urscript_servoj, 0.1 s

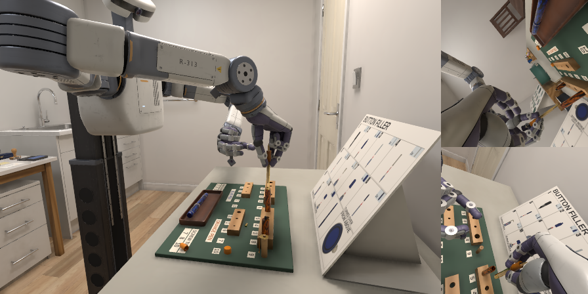R joints 96 62 -102 108 90 -46 1, 545 -220 972, 0 0 -100, 71 70 0, 1, tips 15 39 124, 24 55 125, 6 54 125, -10 41 59, -22 40 53. L joints 80 29 -115 111 96 26 -115, 477 -120 980, 77 -64 0, 64 77 0, 30, tips 15 -24 124, 24 -69 126, 6 -69 125, -10 -40 66, -22 -39 60. Torso joints 693. Base. Camera 570 -825 1121, -22 96 -18, 97 22 -3
servoj([1.6713, 1.0860, -1.7789, 1.8883, 1.5631, -0.7975, 0.0212]) # right
rq_move(253) # right
set_thumb([0.015, 0.039, 0.124]) # right
set_index([0.024, 0.055, 0.125]) # right
set_middle([0.006, 0.054, 0.125]) # right
set_ring([-0.010, 0.041, 0.059]) # right
set_little([-0.022, 0.040, 0.053]) # right
servoj([1.3894, 0.5092, -2.0018, 1.9420, 1.6769, 0.4546, -2.0014]) # left
rq_move(176) # left
set_thumb([0.015, -0.024, 0.124]) # left
set_index([0.024, -0.069, 0.126]) # left
set_middle([0.006, -0.069, 0.125]) # left
set_ring([-0.010, -0.040, 0.066]) # left
set_little([-0.022, -0.039, 0.060]) # left
set_torso([0.693])
set_base([0.000, 0.000, 0.0000])

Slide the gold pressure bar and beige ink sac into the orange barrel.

servoj([1.6560, 1.0497, -1.7523, 1.8389, 1.7172, -0.8159, -0.2121]) # right
rq_move(255) # right
set_thumb([0.016, 0.048, 0.121]) # right
set_index([0.023, 0.050, 0.123]) # right
set_middle([0.006, 0.051, 0.123]) # right
set_ring([-0.010, 0.042, 0.057]) # right
set_little([-0.022, 0.041, 0.051]) # right
servoj([1.3828, 0.5064, -2.0050, 1.9360, 1.6679, 0.4586, -1.9985]) # left
rq_move(175) # left
set_index([0.024, -0.070, 0.125]) # left
set_ring([-0.010, -0.040, 0.065]) # left
set_little([-0.021, -0.039, 0.060]) # left
set_torso([0.697])
set_base([0.000, 0.000, 0.0001])
